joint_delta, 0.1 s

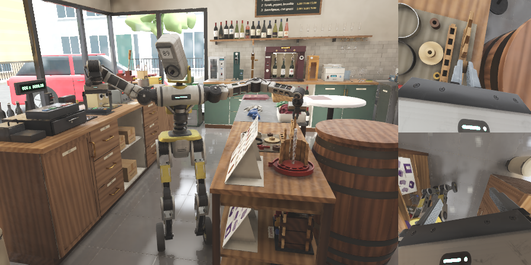R joints 19 122 -4 102 123 -98 8, 303 -452 376, 0 0 -100, 0 -100 0, 110. L joints 51 104 -67 59 -103 94 113, 105 772 203, -48 21 -85, 40 91 0, 11. Torso joints 425. Base. Camera 1791 -193 645, -94 17 -28, 18 98 -2

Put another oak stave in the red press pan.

L495538597582465567462489 B500500500
